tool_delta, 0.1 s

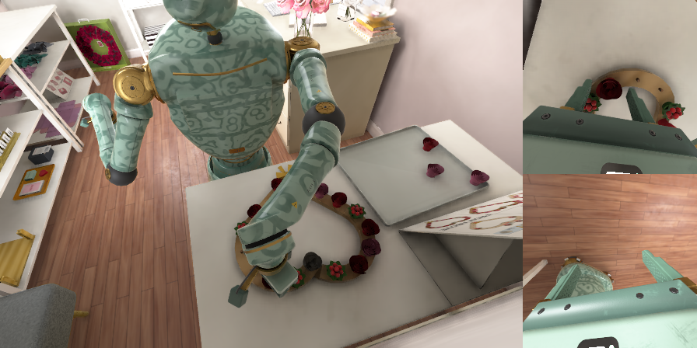R -657 700 807, -9 98 16, -50 -19 85, 110. L -14 565 168, 0 100 1, -63 0 77, 63. Base. Camera 1398, -5 77 64, 100 6 0

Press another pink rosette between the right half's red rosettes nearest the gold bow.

R500500500 L487499466 B500500500
